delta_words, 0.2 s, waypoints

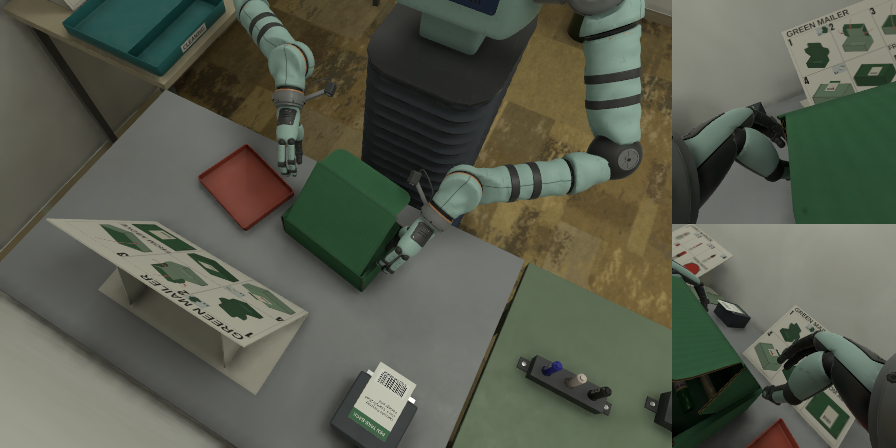R -89 812 552, 8 89 -45, -23 -42 -88, 36, tips 13 15 105, 18 63 105, 3 64 105. L 95 890 384, -52 85 0, 36 23 90, 31, tips 12 -17 104, 18 -61 106, 4 -60 105. Base. Camera 983, -1 89 46, 100 1 0

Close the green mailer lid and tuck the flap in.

R right 3 up 27 away 15 tipaway 2 cw 6 tipleft 6 close 1t501500500i500500500m500500500 L down 5 tipaway 0 open 7t497507500i501499500m500500500 B500500500
